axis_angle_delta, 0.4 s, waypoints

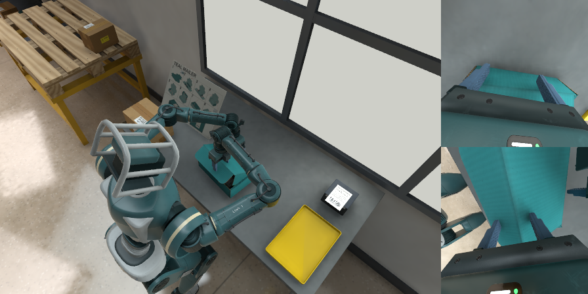R 399 -32 167, -2 1 -100, 100 -7 -2, 62. L 564 23 69, 4 -14 -99, -7 -99 14, 100. Base. Camera -117 -547 1234, 43 43 -79, 70 -71 -1

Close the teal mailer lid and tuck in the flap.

right position: 0.5 0.0 -1.7; rotation: -0.08 -1.00 -0.05 27.4; gripper: 4.3
left position: 0.0 0.0 0.0
base: 0.0 0.0 0.0
